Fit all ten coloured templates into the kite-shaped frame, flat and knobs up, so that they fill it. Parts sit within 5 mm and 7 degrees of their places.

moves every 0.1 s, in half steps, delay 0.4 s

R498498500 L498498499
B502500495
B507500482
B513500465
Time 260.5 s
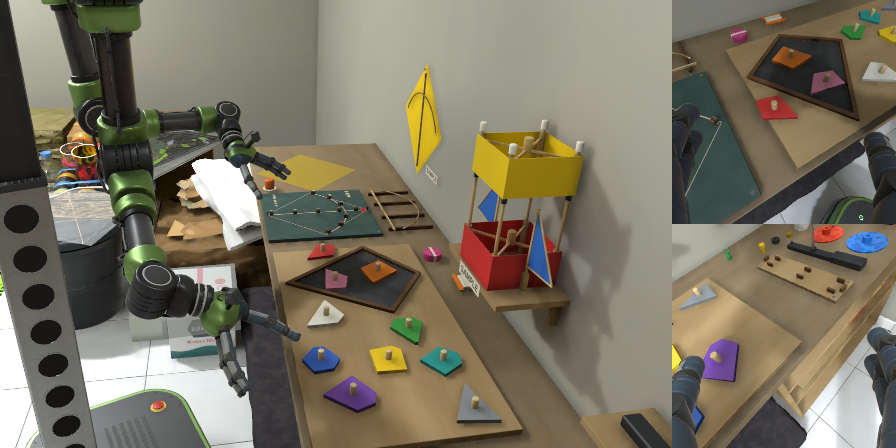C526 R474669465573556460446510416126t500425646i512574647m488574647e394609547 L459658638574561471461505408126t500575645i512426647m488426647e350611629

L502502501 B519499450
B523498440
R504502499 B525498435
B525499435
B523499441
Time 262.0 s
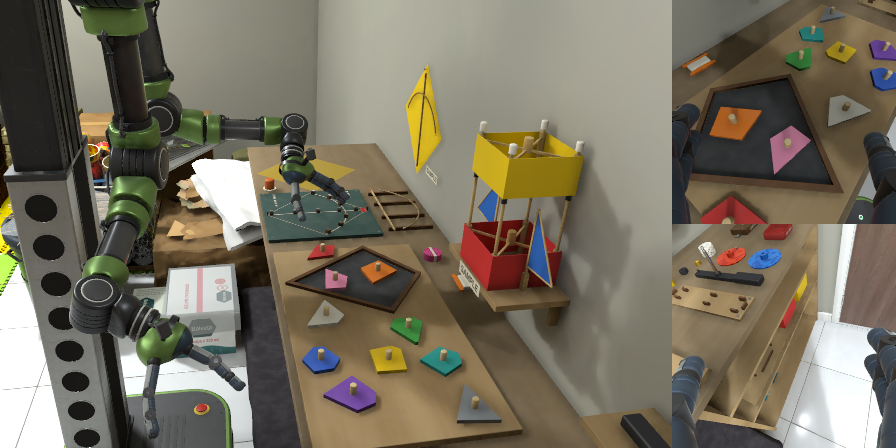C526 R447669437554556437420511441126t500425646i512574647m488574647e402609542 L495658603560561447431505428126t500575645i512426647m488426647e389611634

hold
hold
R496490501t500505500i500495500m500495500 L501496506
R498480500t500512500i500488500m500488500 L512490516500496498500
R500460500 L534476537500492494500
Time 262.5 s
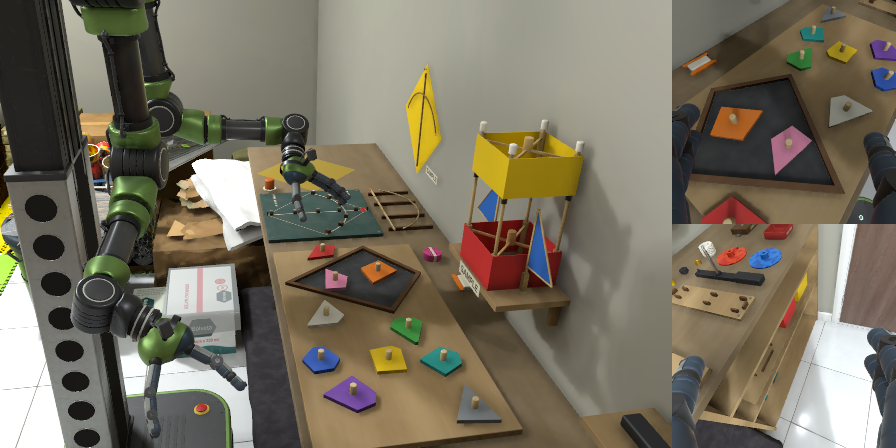C526 R448669437554556437420510441126t500425646i512574647m488574647e402609542 L495658603559561447431505428126t500575645i512426647m488426647e390611634

R500442500t500511499i500490499m500490499 L553464557501488489500
R502430501t500511500i500489500m500489500 L567450578503484487500
R509430504t500511500i500489500m500489500 L570444592503482487500
R533446506502496501500t500512500i500488500m500488500 L571438602505480486500
R560464508505494505500t500511500i500489500m500489500 L566438605505480486500
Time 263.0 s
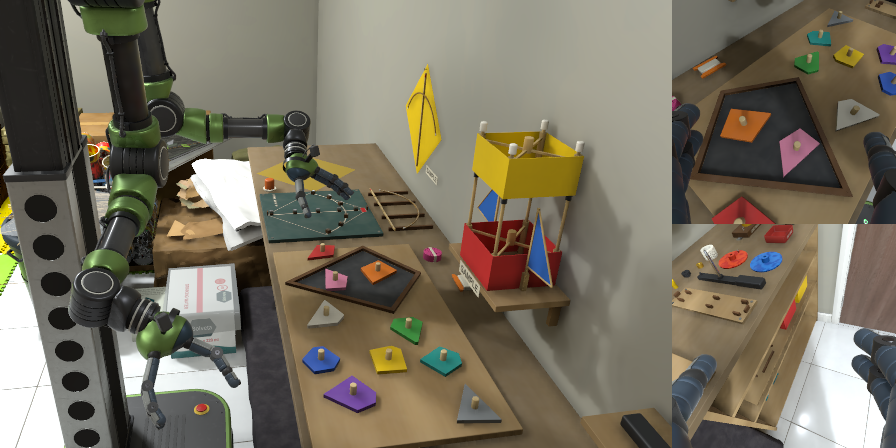C526 R448661437554556437420510441103t500439646i512560647m488560647e402609544 L502654611565558451435508424126t500575645i512426647m488426647e393610635

R592482512506490507500t500511500i500488500m500488500 L560436609505480486500
R615492514508490508500t500512500i500488500m500488500 L556434610504480484500
R627496520508488508500t500512500i500488500m500488500 L551434613506478484500
R631498523508488508500t500512500i500488500m500488500 L545432614507478486500
R631498527509486510500t500512500i500488500m500488500 L538430618507480486500
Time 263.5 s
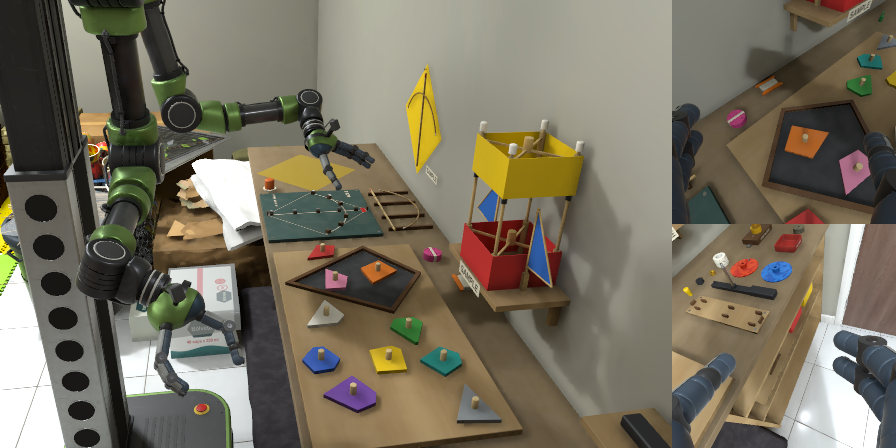C526 R458652438554559440422510438073t500455646i512544647m488544647e399608545 L517642632576553462447516417126t500575645i512426647m488426647e402608640

R631498531509486510500t500508498i500494499m500494499 L533428622507480486500
R629498538509484512500t500503500i500497500m500497500 L527430623507480488500
R627498544509484512500t500507498i500495499m500495499 L521428625507480488500
R623496554510482514500t500516495i500487497m500487497 L513426625507480488500
R617496563512482514500t500503500i500497500m500497500 L506424624509480487500
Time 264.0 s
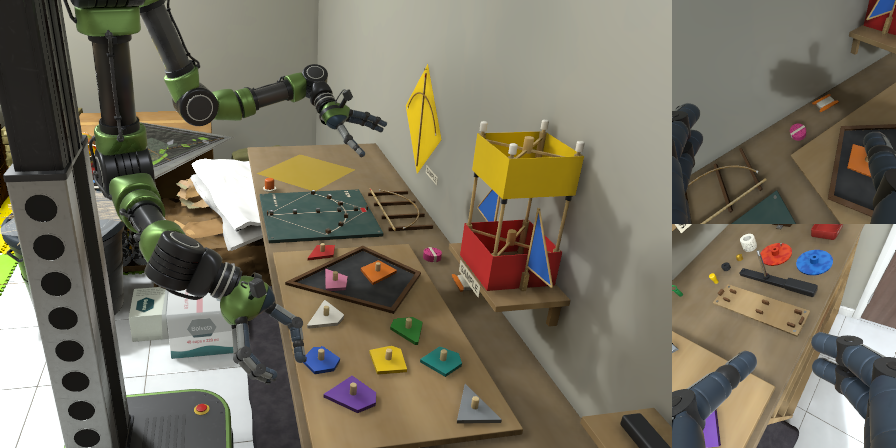C526 R491652445554568450428507431038t500473645i512527646m488527646e397610532 L528624662587544478464526410126t500575645i512426647m488426647e410606647

R608496576512482516500t500495502i500502501m500502501 L501428619509480487500
R595496590510482516500 L498434606508482490500
R580496604509480518500 L497452577506488492500
R564496616509480518500 L495470547503492495500
R545496623509480518500 L495486520
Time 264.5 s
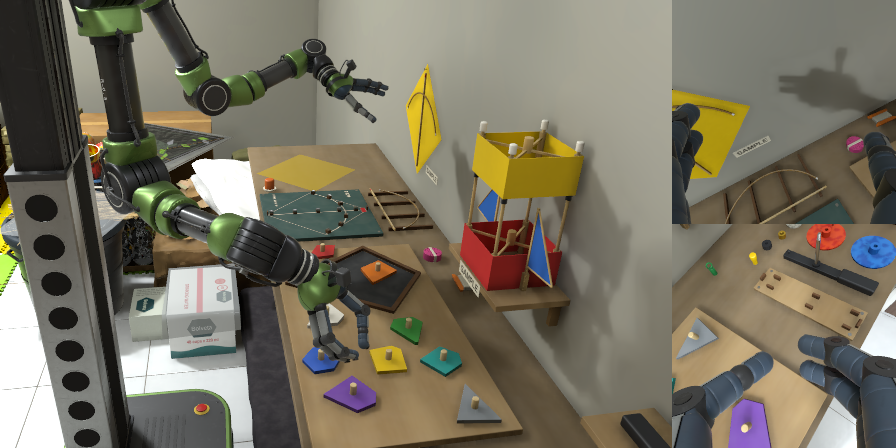C526 R516652457552577462436506424026t500479644i512522646m488522646e409610519 L531609687592538493479533408126t500575645i512426647m488426647e416601657

R530498629509480518500
R517498632509482518500
R508498630508482516500
R501498619506484515500
R497498602505486513500
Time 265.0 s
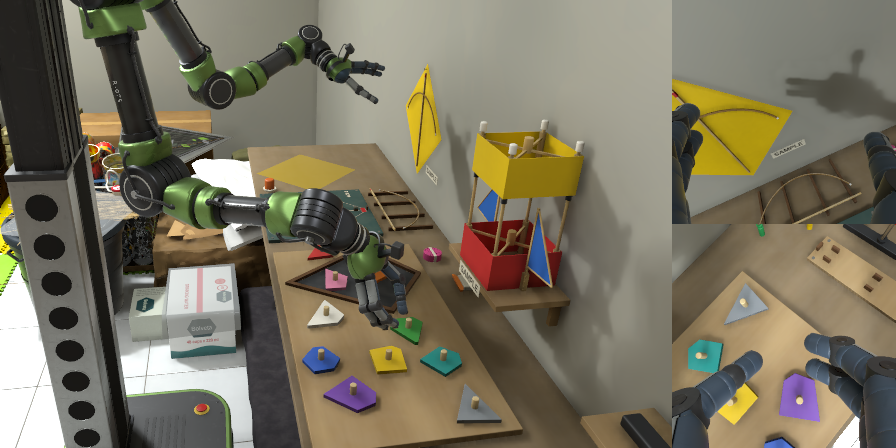C526 R530652484544586474447502415034t500474646i512525647m488525647e417609518 L531603699594535499486536408126t500575645i512426647m488426647e417600662

R497498569504492509500
R497498538503494505500
R498498515 L498498499
hold
hold
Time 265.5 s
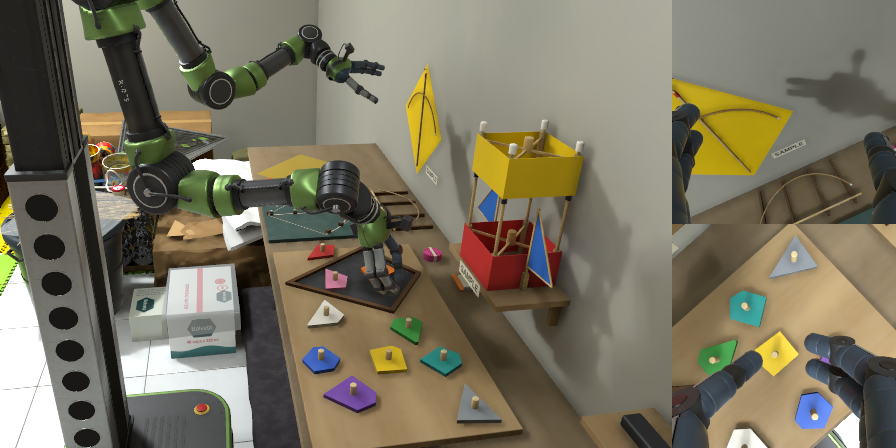C526 R531652510536592483457500410034t500474646i512525647m488525647e419609521 L531603699594535500486536408126t500575645i512426647m488426647e417600661

hold
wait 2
R496498499
L496496499
hold
hold
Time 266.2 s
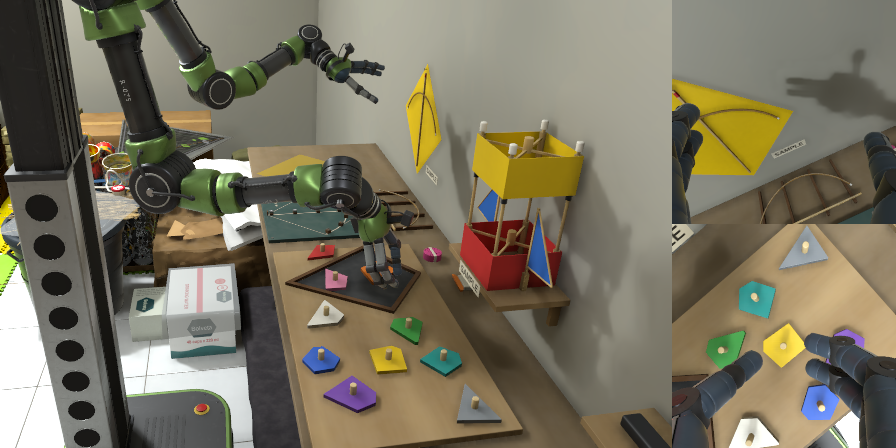C526 R531652511536592484458500409034t500474646i512525647m488525647e419609521 L531603699594535500486536408126t500575645i512426647m488426647e417600661

L498498499
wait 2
R500506498e502506500 L498506499e502506500
R500516498e502518500 L498518499e502518500
R498532499e502534500 L498532499e502534500
R498546499e502544500 L498544499e502544500
R498558499e500548500 L498556499e500550500
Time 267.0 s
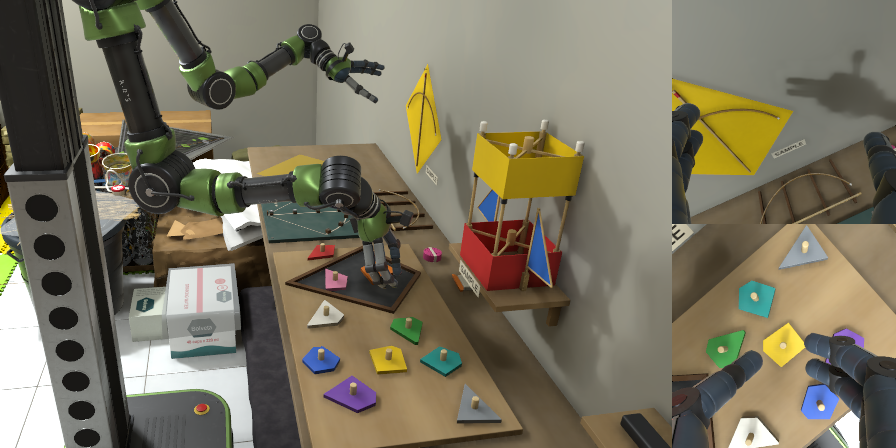C526 R531652511536592484458500409034t500474646i512525647m488525647e419609521 L531603699594535500486536408126t500575645i512426647m488426647e417600661

R498558499e502550500 L498558499e500550500
R498552499e502550500 L498554499e502550500
R498552499e502550500 L498550499e502550500
R498550500e502550500 L498550499e502548501
R498550500e502550500 L498548499e502548501
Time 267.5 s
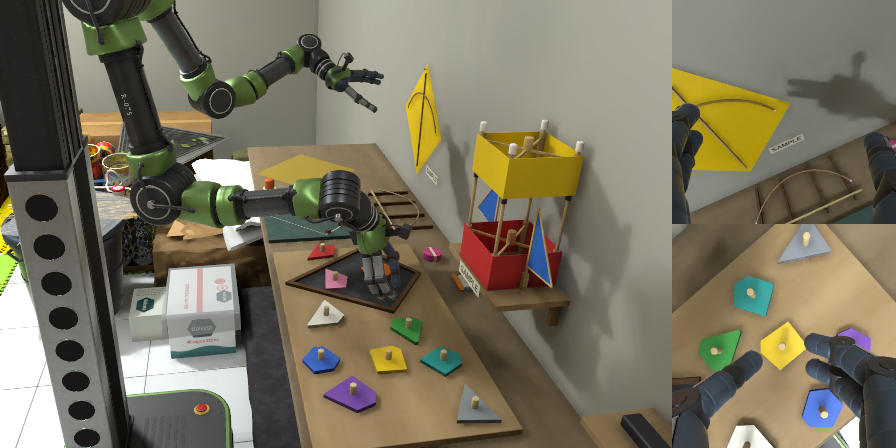C526 R531662511536592484458500409034t500474646i512525647m488525647e419619521 L531612698594535500486536408126t500575645i512426647m488426647e416610661

R498546500e502550500 L498548500e502548501
R498546499e502550500 L498546500e502548501
R498546499e502550500 L498546499e502548501
R498546499e502550500 L498544499e502548501
R500548498e502550500 L498546499e502548500
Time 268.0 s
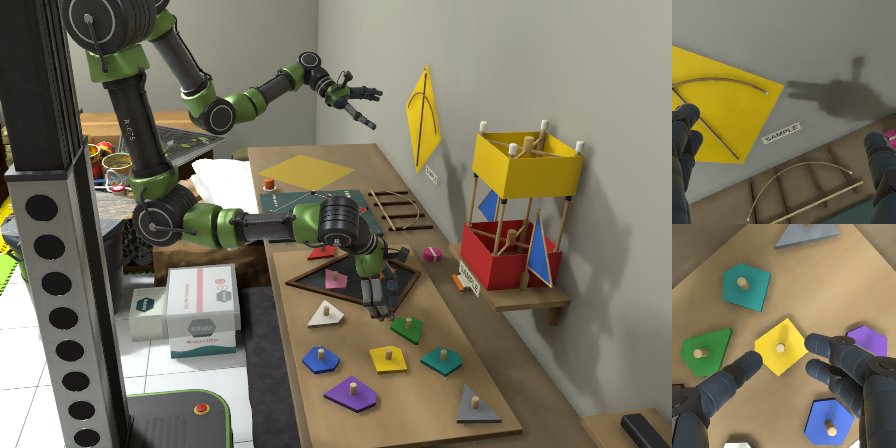C526 R531674511536592484458500409034t500474646i512525647m488525647e419630521 L531624698594535500486536408126t500575645i512426647m488426647e416621661

R500548498e504548499 L498546499e502548501
R500540500e504548499 L498540499e502548501
R498528500e504542499 L498528499e505540503
hold
hold
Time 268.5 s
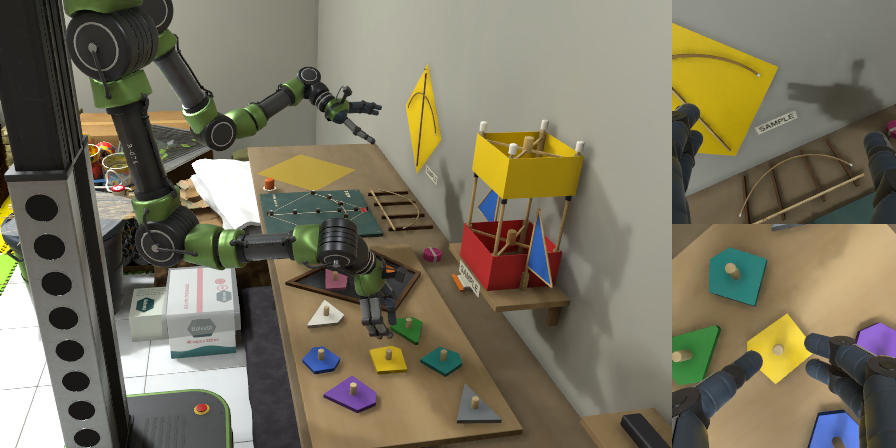C526 R531685511536592484458500409034t500474646i512525647m488525647e419642521 L531635699594535500486536408126t500575645i512426647m488426647e416632661

hold
hold
hold
R500502500
R505510505
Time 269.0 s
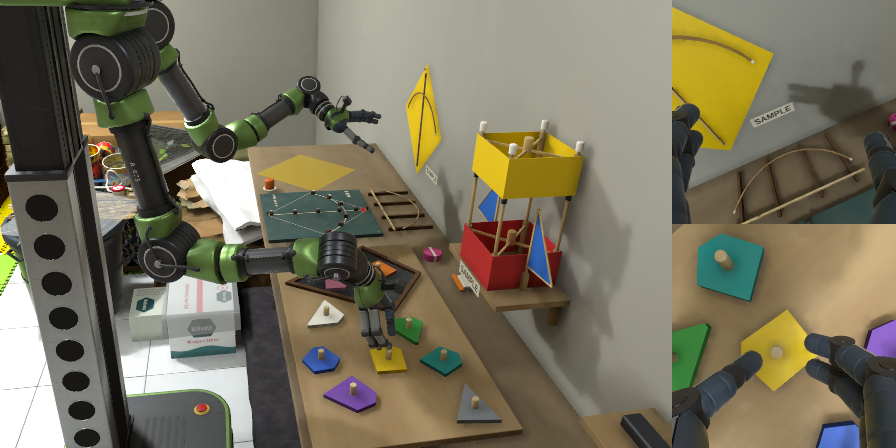C526 R531689511536592484458500409034t500474646i512525647m488525647e419647521 L531640698594535500486536408126t500575645i512426647m488426647e417638661

R509520512
R509528512
R507530511
R503530505
R500530502
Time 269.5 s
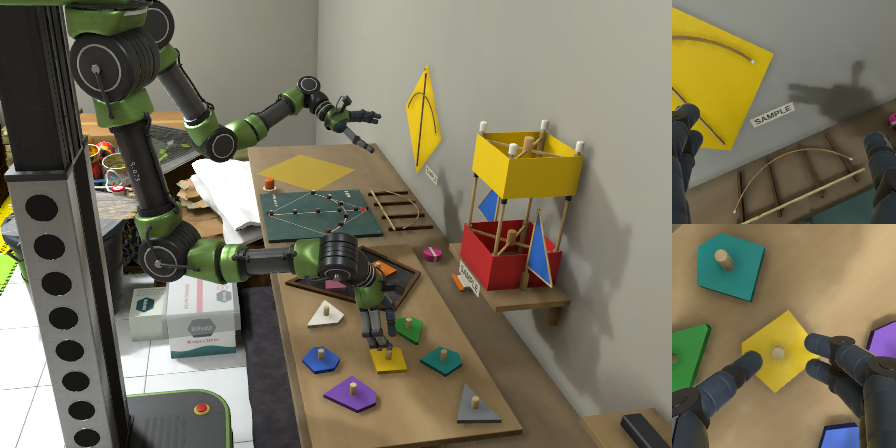C526 R532691512536592484458500409034t500474646i512525647m488525647e420647521 L531640698594535500486536408126t500575645i512426647m488426647e417638661

R498526500
R498520499
R498512499
R498508499
hold
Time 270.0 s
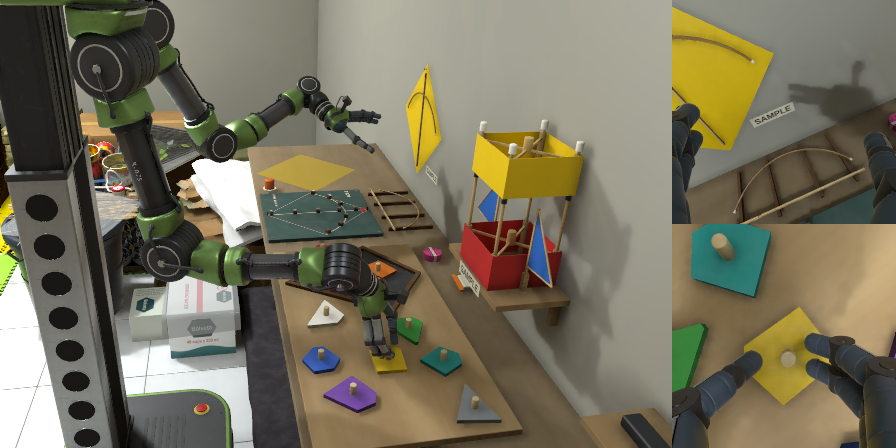C526 R533698514536592484458500409034t500474646i512525647m488525647e420647521 L531640698594535500486536408126t500575645i512426647m488426647e417638661

hold
Rt500504500i500496500m500496500
Rt500505500i500495500m500495500
Rt500505500i500495500
Rt500505500i500495500m500495500
Rt500505500i500495500m500495500
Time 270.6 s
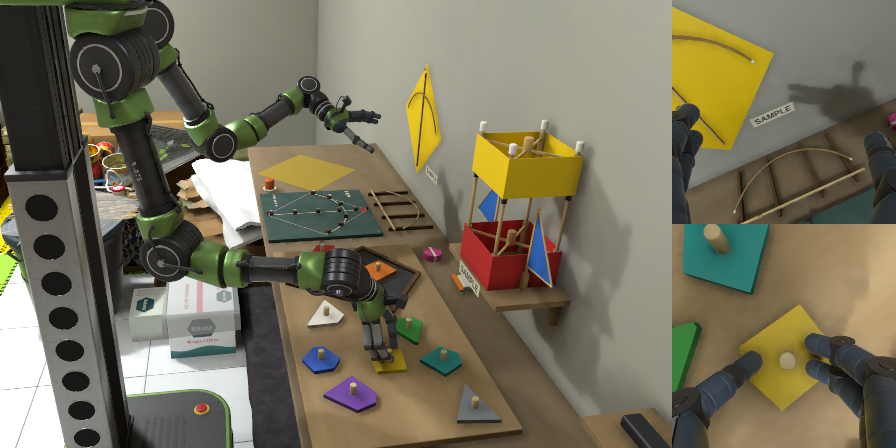C526 R533700513536592484458500409033t500474646i512524647m488524646e420647521 L531640698594535500486536408126t500575645i512426647m488426647e417638661

Rt500505500i500495500m500495500
Rt500505500i500495500m500495500
Rt500505500i500495500m500495500
Rt500505500i500495500m500495500
Rt500505500i500495500m500495500
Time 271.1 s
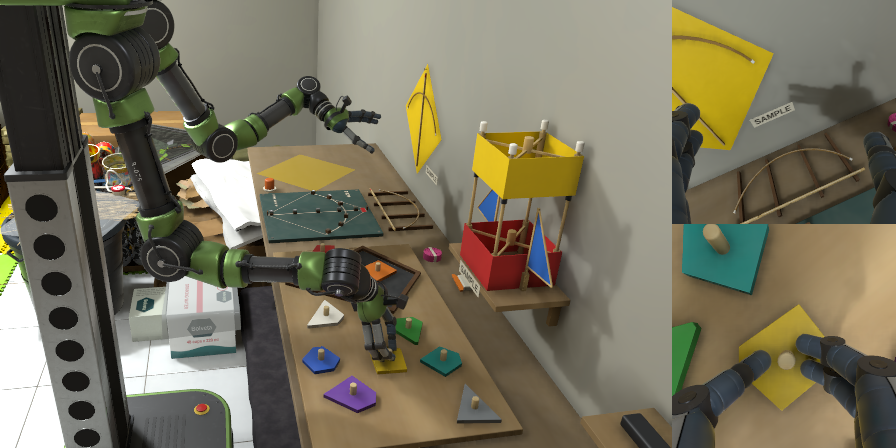C526 R533700513536592483458500409018t500482646i512517647m488519647e420647521 L531640698594535500486536408126t500575645i512426647m488426647e417638661

Rt500505500i500495500m500495500
Rt500500499i500495500m500495500
Ri500494500m500495500
Rt500504498i500498498m500498499
R498502500t500509497i500497497m500497498
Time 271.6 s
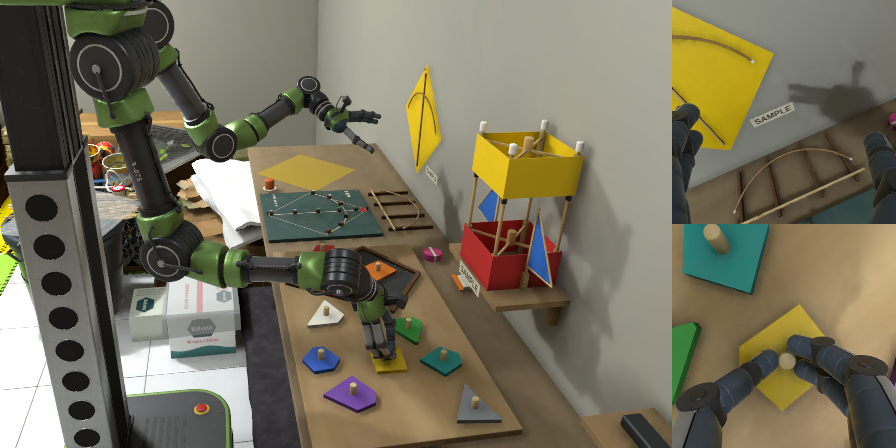C526 R533700514536592484458500409007t500488646i512510647m488514647e420647521 L531640699594535500486536408126t500575645i512426647m488426647e417638661

Rt500512496i500495497m500495498
Rm500494498
Rt500509497
Rm500493498
hold
hold
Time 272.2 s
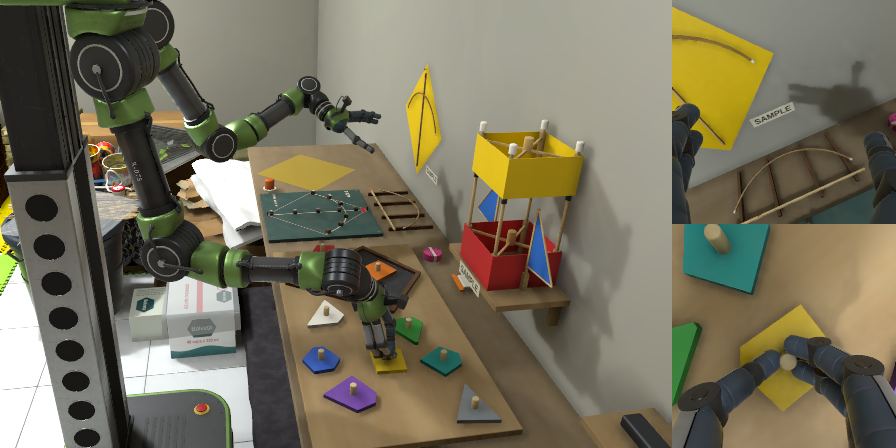C526 R533700514536592484458500409003t500490645i512508646m488513646e420647521 L531640699594535500486536408126t500575645i512426647m488426647e417638661

R498492499
R498482499
R498460499t500506498
R498442500t500504498i500497498m500493497
R499440511500496500500i500498499
R499452527498488500500
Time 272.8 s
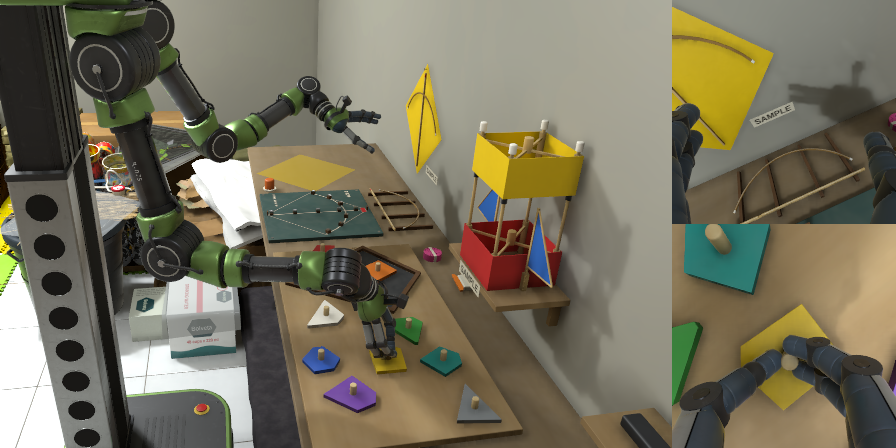C526 R533699514536592484458500409002t500491645i512507646m488514647e420647521 L531640698594535500486536408126t500575645i512426647m488426647e417638661

R498472558498472500500
R497488587496458501500
R496496614496446501500
R497498627496440501500
R496498633496436501500
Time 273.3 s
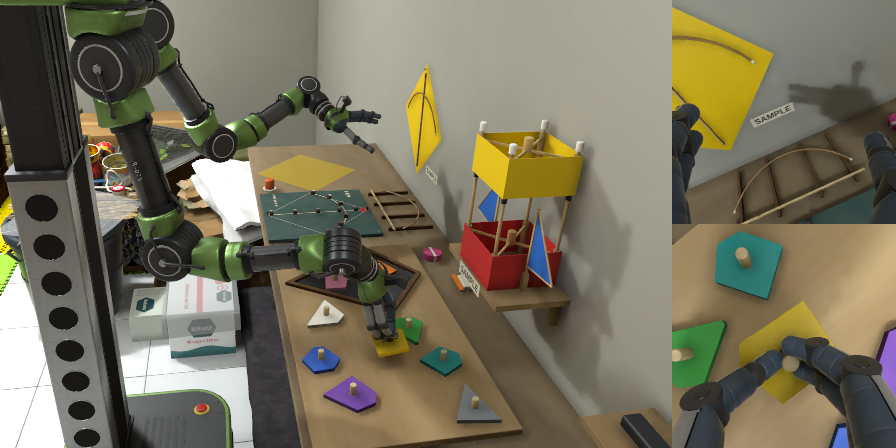C526 R533688518537592486465499406002t500491645i512507646m488513647e421647522 L531640698594535500486536408126t500575645i512426647m488426647e417638661

R495500635496436501500t500506498i500497499m500492497
R495498635498436499500
R496500631498438499500t500507498m500491497
R496502616498444499500
R497506596498454500500m500491496
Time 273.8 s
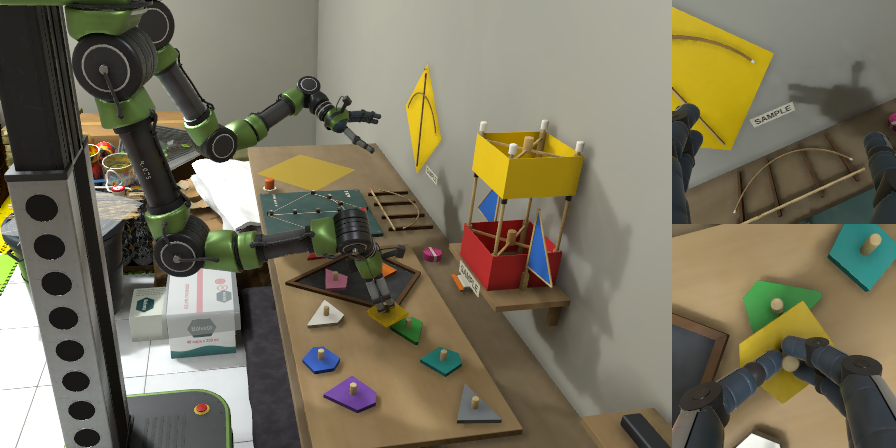C526 R532688547539592500511495401002t500491645i512507646m488513647e426645525 L531640698594535500486536408126t500575645i512426647m488426647e417638661

R497520563498468500500t500506497
R498532533500482500500t500504498i500498499m500493497
R497534513
R499524502
R500512498i500499499
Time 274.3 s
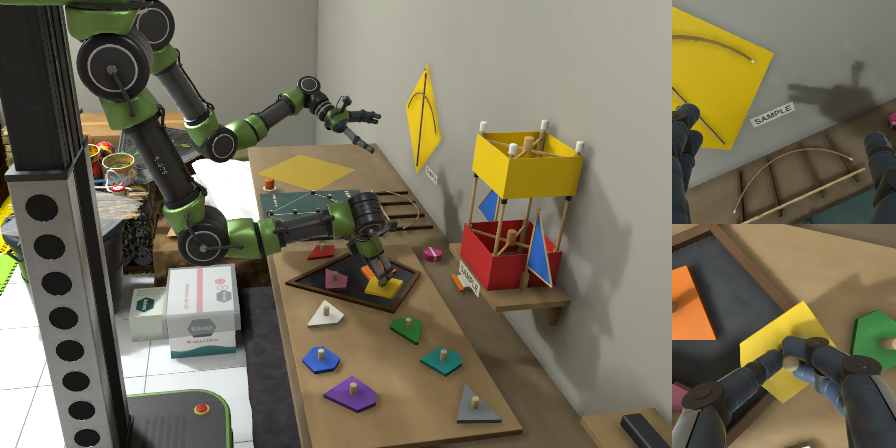C526 R532690573537592513550492414002t500491645i512507646m488513646e435642531 L531640699594535500486536408126t500575645i512426647m488426647e417638661

hold
hold
hold
R498504499498498509500
R496508499496496517500
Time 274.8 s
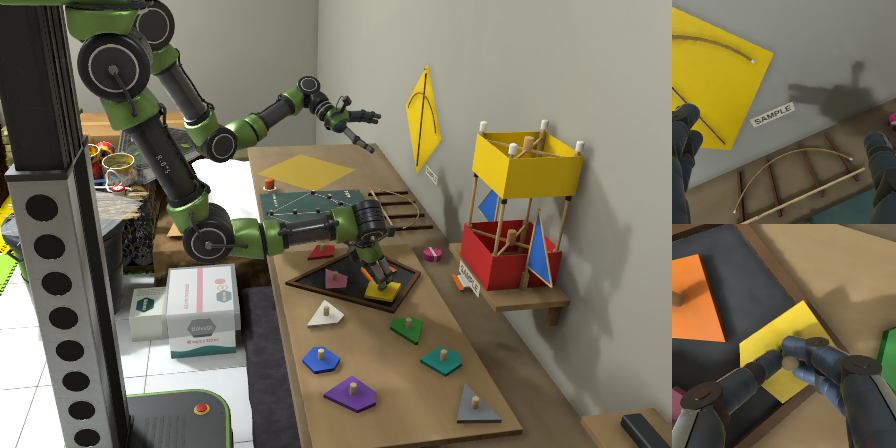C526 R532695574537592514552492415002t500491645i512507646m488513646e436642532 L531640699594535500486536408126t500575645i512426647m488426647e417638661

R500514500493496520500
R502518500492498518500
R504516499494498516500
R501512498495500514500
R503508495496500509500
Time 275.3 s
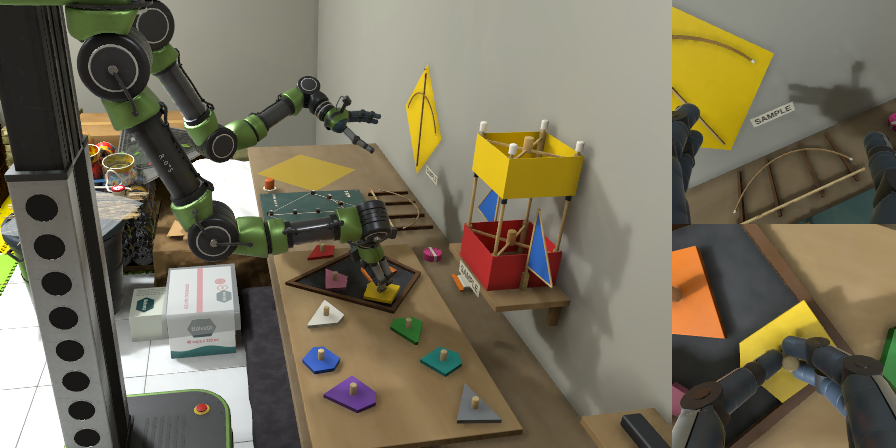C526 R532696574529595513554495416002t500491645i512507646m488513646e440640533 L531640699594535500486536408126t500575645i512426647m488426647e417638661

R500506494497500505500
R501502496
hold
hold
Rt500503499i500499500m500494498
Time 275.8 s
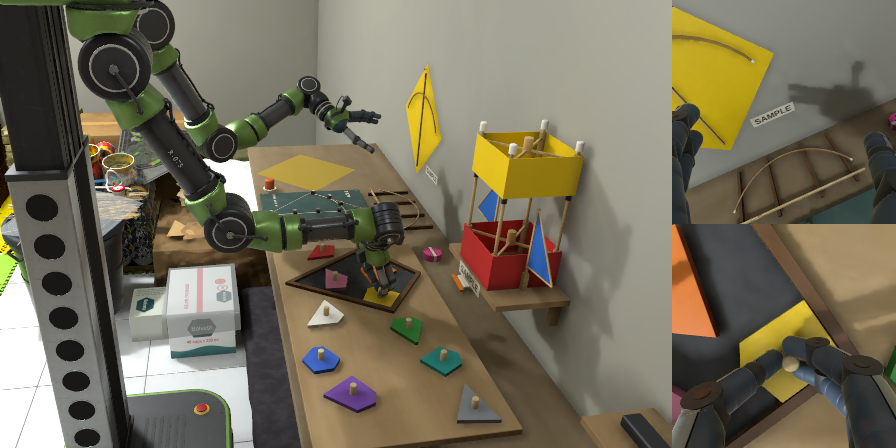C526 R532700574520598509555496416002t500491645i512507646m488513646e447637534 L531640699594535500486536408126t500575645i512426647m488426647e417638661

Rt500501500i500499500m500498499
R499496496t500499500i500501500m500501500
R500494498t500498500i500503500m500502500
R500488498t500497500i500504500m500504500
R498480499t500496500i500505500m500504500
R498464499t500487500i500514501m500512500
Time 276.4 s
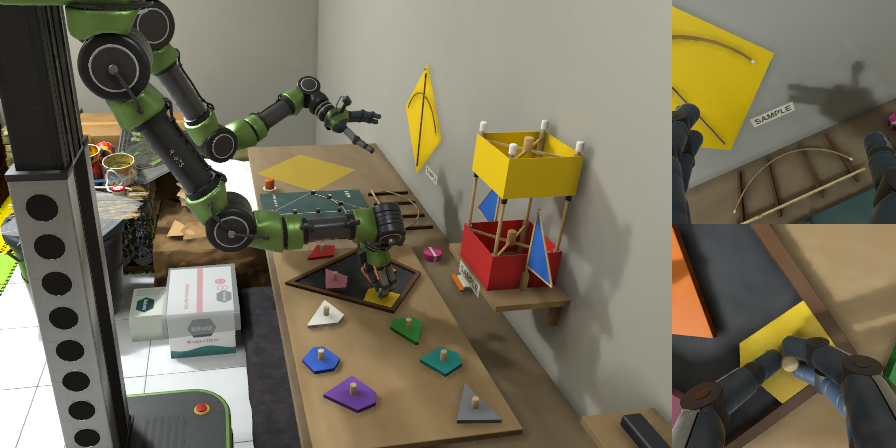C526 R533700574520598509555496416003t500490645i512507646m488514646e447637534 L531640699594535500486536408126t500575645i512426647m488426647e417638661

R496450501500502500500t500487500i500514501m500510500
R498454509501512498500m500506500
R497470521503524497500t500495500i500506500
R498486542505544495500
R499494560506562490500
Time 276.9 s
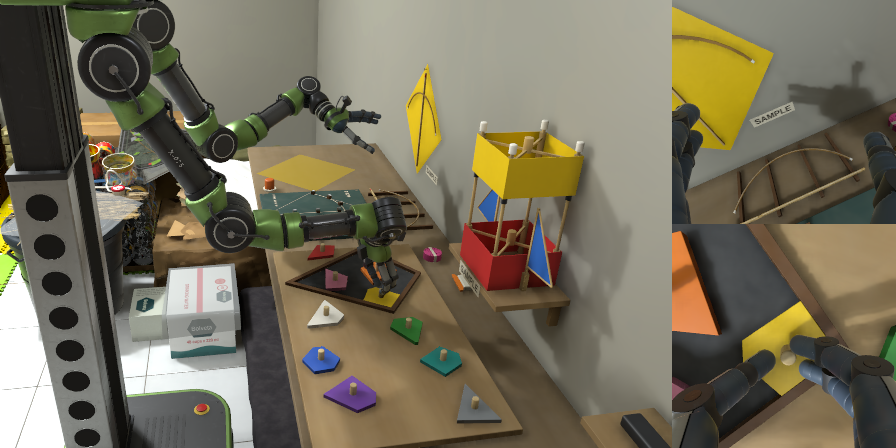C526 R533694574520598509554496416025t500479646i512519646m488524647e446637534 L531640699594535500486536408126t500575645i512426647m488426647e417638661

R498498573505578486500
R498498581504584484500
R499498585504588483500
R498500583502586483500
R499498579500582484500
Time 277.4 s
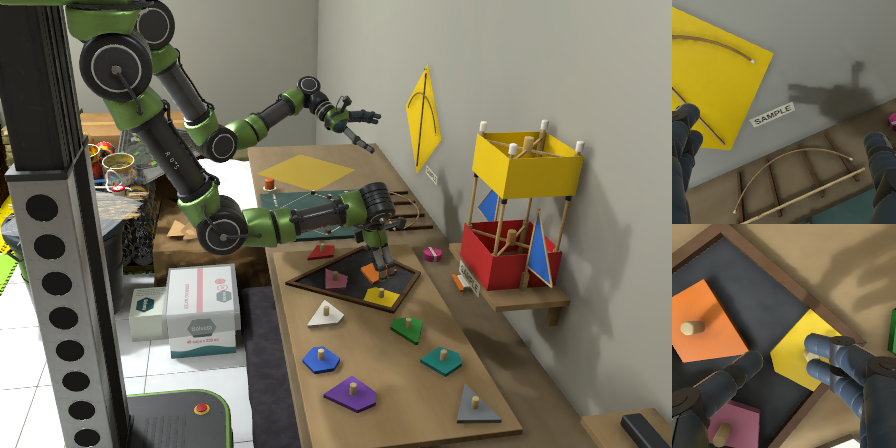C526 R533690584527596502520497402034t500474646i512525646m488525647e439640537 L531640699594535500486536408126t500575645i512426647m488426647e417638661

R499498570499572486500 L500498498
R499504554499552488500
R498510533500532492500
R497514513501516496500
R499512502
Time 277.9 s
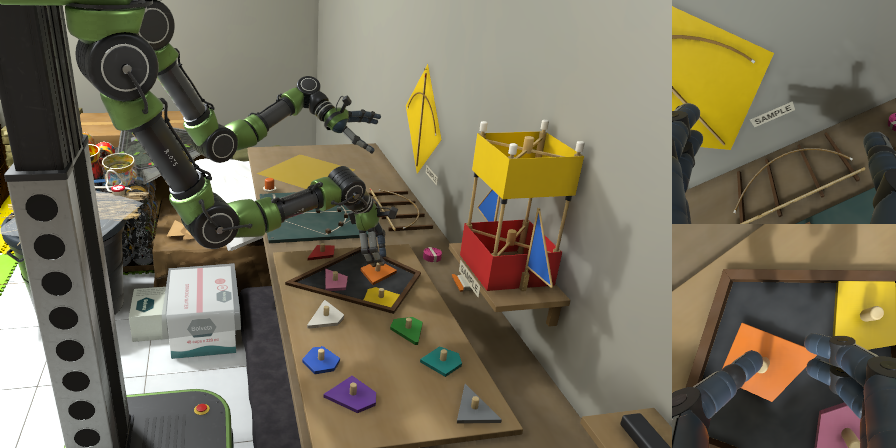C526 R533690601533593482456498410034t500474646i512525646m488525647e435640547 L531640699594535500486536408126t500575645i512426647m488426647e417638661

hold
hold
hold
R498516499t500504500i500496500m500496500
R497532497t500505500i500495500m500495500
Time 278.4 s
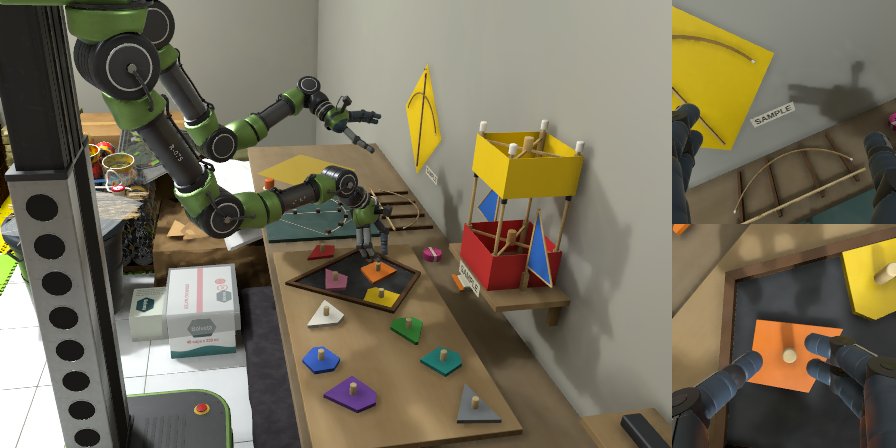C526 R533693606533591477443500418034t500474646i512525646m488525647e436638551 L531640699594535500486536408126t500575645i512426647m488426647e417638661

R497534497t500505500m500495500
R499524496t500505500i500495500m500495500
R500514498t500505500i500495500m500495500
Rt500505500i500495500m500495500
R498502499t500505500i500495500m500495500
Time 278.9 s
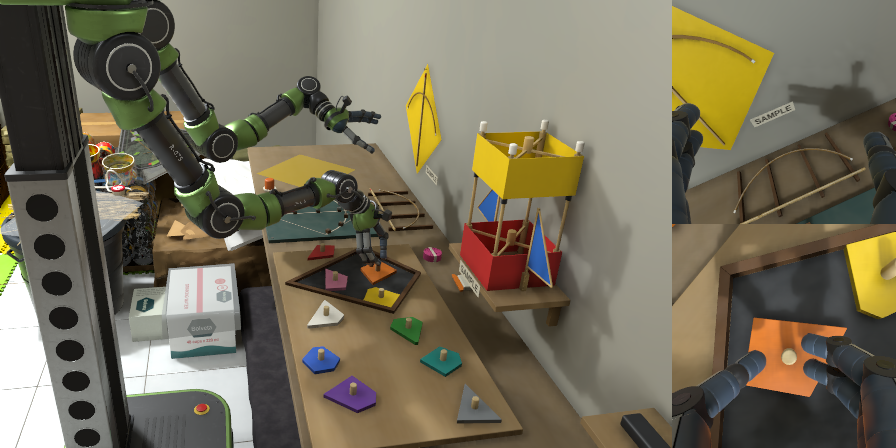C526 R533697606533591477443500418026t500478646i512521646m488521647e436638551 L531640699594535500486536408126t500575645i512426647m488426647e417638661

Rt500505500i500495500m500495500
Rt500505500i500495500m500495500
Rt500505500i500495500m500495500
Rt500505500i500495500m500495500
Rt500502499i500499499m500499499
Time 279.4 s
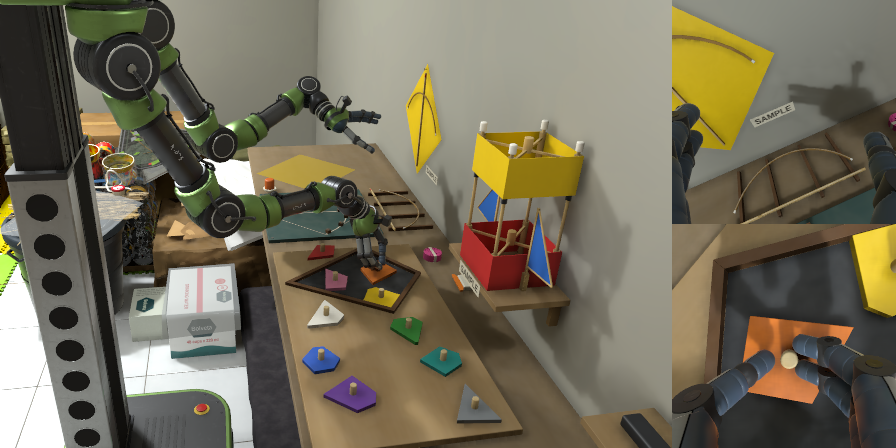C526 R533700606533591477443500418012t500485646i512514647m488514647e436638551 L531640699594535500486536408126t500575645i512426647m488426647e417638661

Rt500504497i500497498m500497498
Rt500508496i500495497m500494497
R500492498i500494497m500493497
R500480498i500494498
R500460498t500506498i500495499m500495499
R498442499t500504498i500496499m500496499
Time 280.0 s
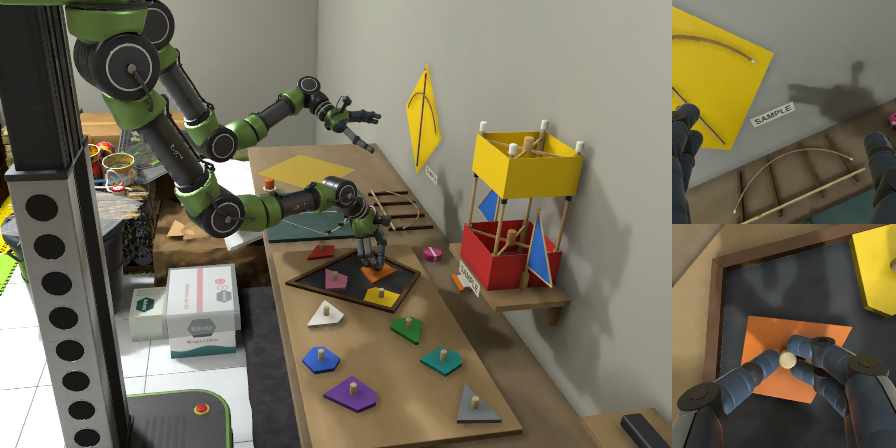C526 R533700606533591477443500418005t500489645i512511646m488512646e436638551 L531640699594535500486536408126t500575645i512426647m488426647e417638661

R496442499500494500500
R495452503498482500500
R492472508498462500500
R489486513498444500500
R486496518499428502500
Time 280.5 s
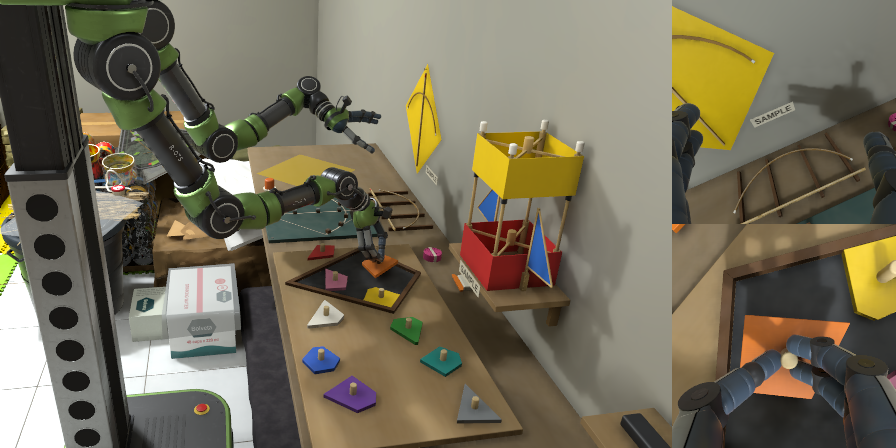C526 R533691606534591477444500417004t500490645i512511646m488511646e436638550 L531640699594535500486536408126t500575645i512426647m488426647e417638661

R483498521497418503500
R483498523496412501500t500505498i500495498m500495498
R484496525496410501500t500506498i500494498m500494498
R484496525498410500500
R484498525498410500500
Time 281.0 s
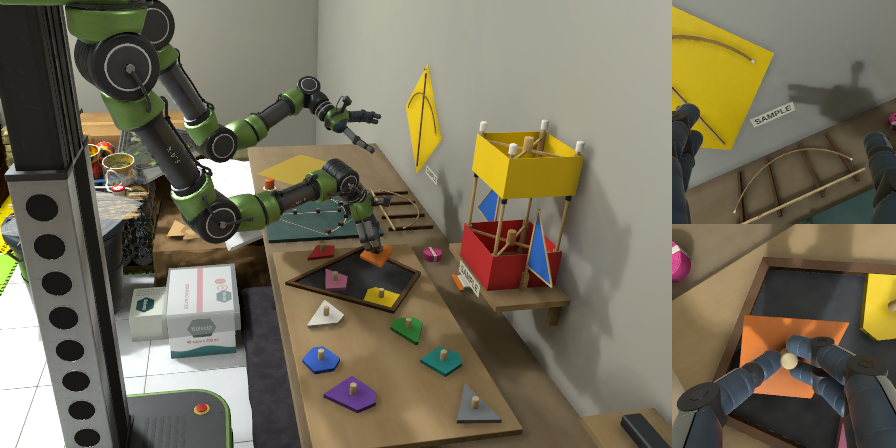C526 R530688610539592492485497401004t500490644i512511646m488511646e435640547 L531640699594535500486536408126t500575645i512426647m488426647e417638661

R485498524498410499500t500507498
R485498522498412499500
R486500520498422499500
R489506515498436500500
R492520510498458500500
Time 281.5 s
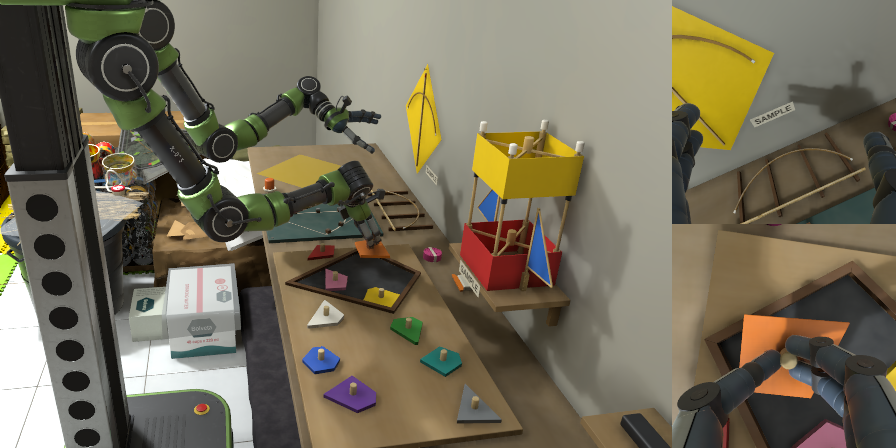C526 R527688616536592516553494415003t500490645i512510646m488511646e441637548 L531640699594535500486536408126t500575645i512426647m488426647e417638661

R495532505500478500500
R496534501500490500500
R498524499
Rt500505498m500495498
Rt500504498i500496498m500496498
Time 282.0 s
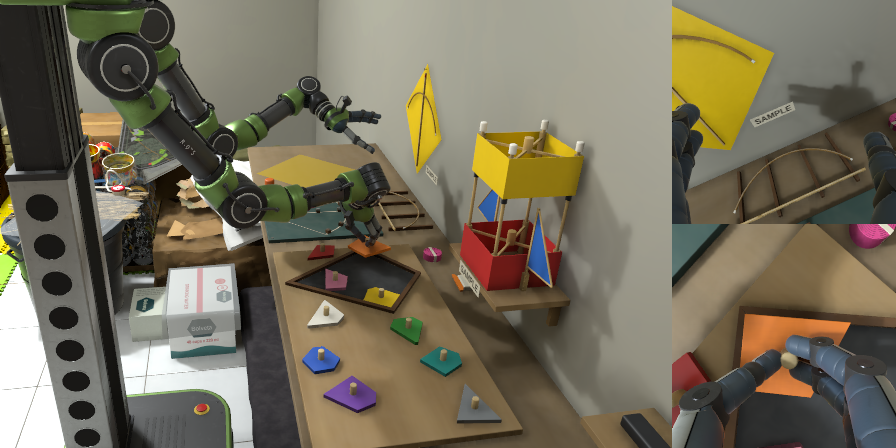C526 R525691620526592529584493447003t500490645i512510647m488511646e450631551 L531640699594535500486536408126t500575645i512426647m488426647e417638661

hold
hold
R498502499500506498500
R496506499498510499500
R496506499498508499500
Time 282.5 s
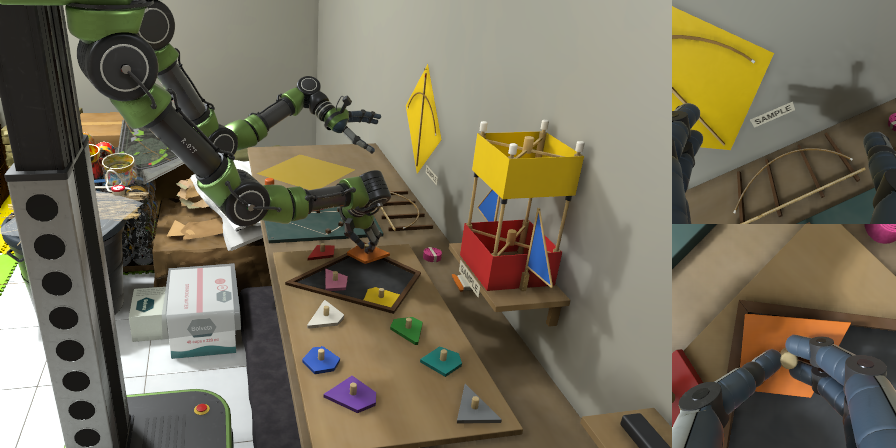C526 R525695620526592530585493448004t500490645i512510646m488511646e450631552 L531640699594535500486536408126t500575645i512426647m488426647e417638661

R498506499
R502510500495500503500
R502514501492500508500
R503514503490500511500
R501512504490500509500
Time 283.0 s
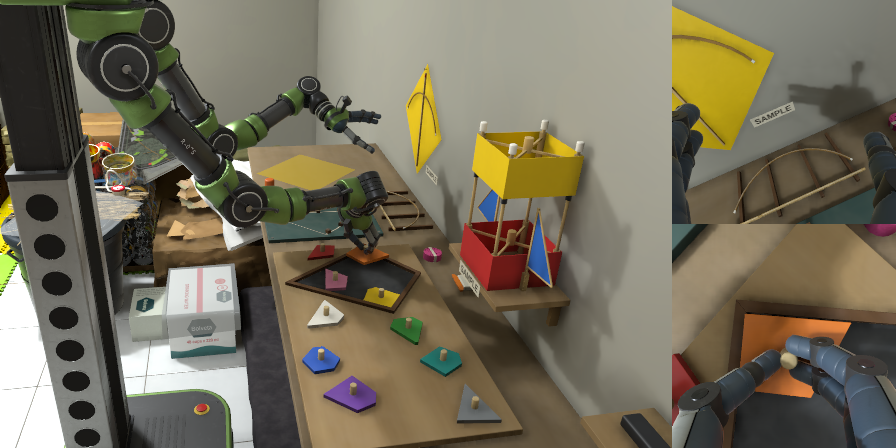C526 R524696620528592527583492444004t500490645i512510646m488511646e449631552 L531640699594535500486536408126t500575645i512426647m488426647e417638661

R501508506493500506500
R499502504495500503500
R499500502499500502500
hold
R498500499
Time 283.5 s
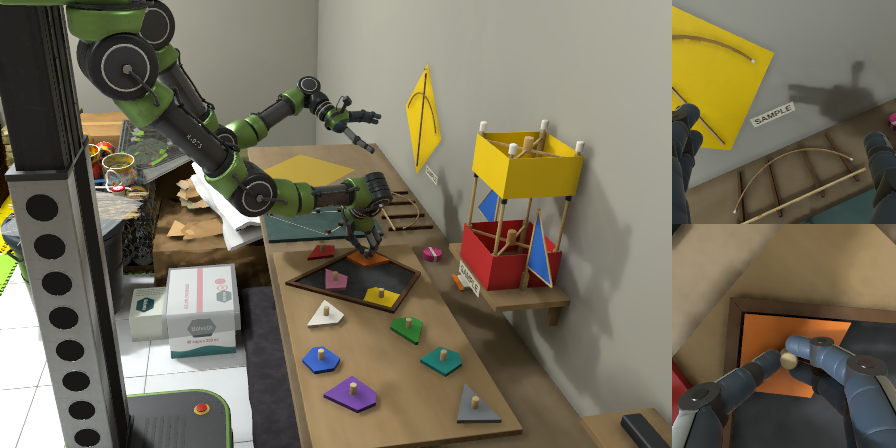C526 R525699622522595521583493445004t500490645i512510646m488511646e455626556 L531640699594535500486536408126t500575645i512426647m488426647e417638661

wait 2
R498498499t500503499i500497499m500497499
R500496498t500501500i500499500m500499500
Rt500499500i500501500m500501500
R500494498t500498500i500502500m500502500
R500486498t500497500i500504500m500504500
R497476497t500496500i500504500m500504500
R495460497t500487500i500512500m500513500
